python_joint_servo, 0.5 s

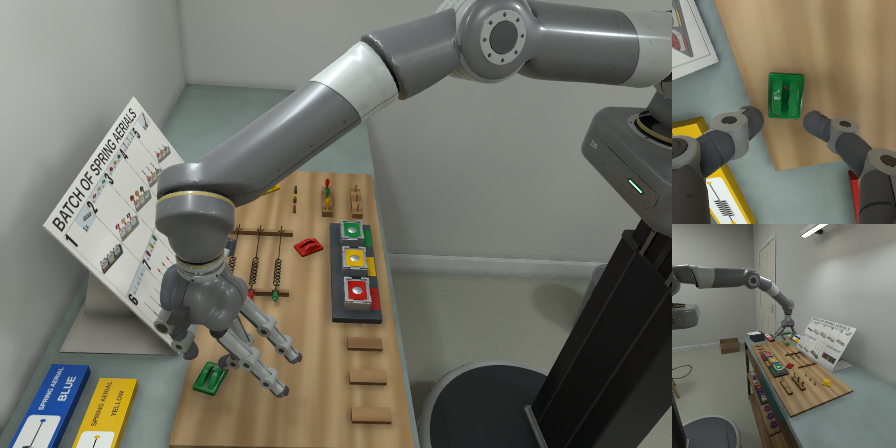R joints -7 78 17 45 -40 68 -156, 785 171 78, 2 -1 -100, -94 35 -3, 33, tips 0 -30 176, 30 124 157, 0 27 178, -30 125 157. Torso joints 917. Base. Camera 686 673 708, -12 -79 -60, -99 9 8
arm.servo_j([-0.122, 1.360, 0.299, 0.793, -0.692, 1.183, -2.727])
arm.gripper.move(0.033)
arm.move_thumb(0.000, -0.030, 0.176)
arm.move_index(0.030, 0.124, 0.157)
arm.move_middle(0.000, 0.027, 0.178)
arm.move_ring(-0.030, 0.125, 0.157)
torso.move(0.917)
base.move(0.000, 0.000, 0.000)

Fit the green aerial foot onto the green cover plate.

arm.servo_j([-0.123, 1.379, 0.298, 0.786, -0.691, 1.170, -2.724])
arm.move_thumb(0.000, -0.029, 0.176)
arm.move_index(0.030, 0.125, 0.157)
